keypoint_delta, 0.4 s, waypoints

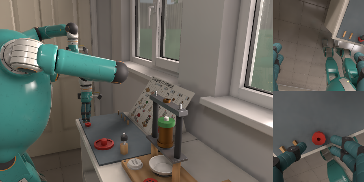R -259 457 1127, 0 100 1, 0 1 -100, 43, tips 0 -31 145, 12 30 146, -12 30 147. L -374 234 1345, 0 100 0, 57 0 -82, 126, tips 0 75 145, 12 -74 147, -12 -74 147. Base. Camera 521, 0 27 96, 100 -1 0

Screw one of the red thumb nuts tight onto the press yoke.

R500535500499499497499500506t500500500i500500500m500500500 L500500500 B500500500
